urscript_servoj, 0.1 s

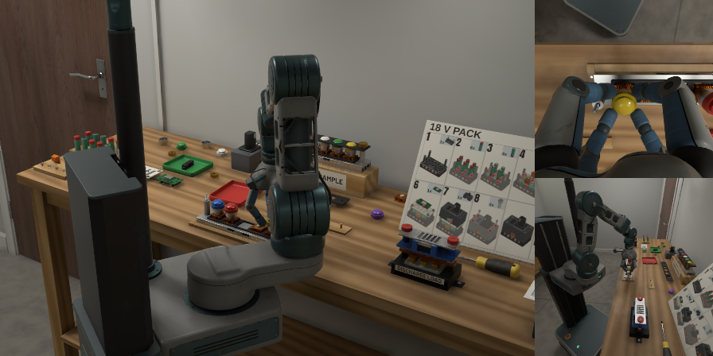R joints 8 -81 6 126 0 48 -2, 314 262 70, 0 0 -100, 27 96 0, 36, tips 0 -27 157, 28 0 157, 0 28 157, -27 0 157. Torso joints 588. Base. Camera -407 -1153 875, 41 82 -40, 89 -45 0
servoj([0.1421, -1.4103, 0.1024, 2.2029, 0.0016, 0.8368, -0.0305])
rq_move(197)
set_thumb([0.000, -0.027, 0.157])
set_index([0.028, 0.000, 0.157])
set_middle([0.000, 0.028, 0.157])
set_ring([-0.027, 0.000, 0.157])
set_torso([0.588])
set_base([0.000, 0.000, 0.0000])

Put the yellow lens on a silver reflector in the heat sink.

rq_move(188)
set_thumb([0.000, -0.031, 0.157])
set_index([0.030, 0.000, 0.157])
set_middle([0.000, 0.030, 0.157])
set_ring([-0.030, 0.000, 0.157])
set_base([0.000, 0.000, 0.0002])
